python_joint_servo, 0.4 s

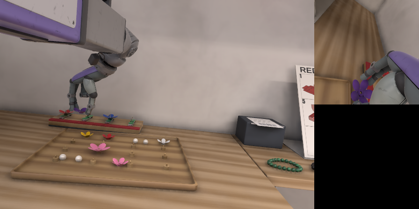R joints -1 87 177 39 -77 -79, 725 133 81, 1 5 -100, 27 96 5, 38, tips 15 18 122, 24 72 123, 6 72 123, -9 31 76, -18 32 69. Torso joints 627. Base. Camera 77 -215 225, 97 18 -16, 20 -98 9
arm.servo_j([-0.016, 1.523, 0.177, 0.685, -1.349, -1.370])
arm.gripper.move(0.038)
arm.move_thumb(0.015, 0.018, 0.122)
arm.move_index(0.024, 0.072, 0.123)
arm.move_middle(0.006, 0.072, 0.123)
arm.move_ring(-0.009, 0.031, 0.076)
arm.move_little(-0.018, 0.032, 0.069)
torso.move(0.627)
base.move(0.000, 0.000, 0.000)

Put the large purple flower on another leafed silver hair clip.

arm.servo_j([-0.045, 1.524, 0.268, 0.691, -1.366, -1.401])
arm.gripper.move(0.035)
arm.move_thumb(0.015, 0.020, 0.122)
arm.move_index(0.024, 0.070, 0.123)
arm.move_middle(0.006, 0.071, 0.123)
arm.move_ring(-0.009, 0.032, 0.076)
arm.move_little(-0.017, 0.032, 0.069)
